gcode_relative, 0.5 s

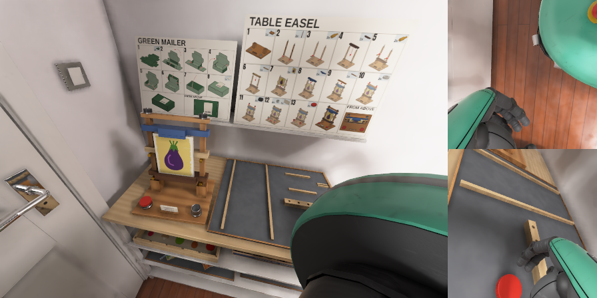R 114 -587 828, -1 0 -100, 97 22 -1, 54, tips 14 12 124, 24 81 125, 6 81 126, -10 41 66, -22 39 59. L 4 360 399, -68 16 -72, -73 -9 67, 25, tips 15 -27 124, 21 -67 126, 4 -66 125, -12 -68 122, -27 -70 109. Base. Head -36 31. Camera 109 -53 1360, 65 -50 -57, -58 -81 5

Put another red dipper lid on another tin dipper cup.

T1 G91 G1 X-0.2 Y-2.0 Z-25.7
T2 G91 G1 X0.0 Y0.0 Z0.0 A0.0 B0.0 C0.0 S25.2
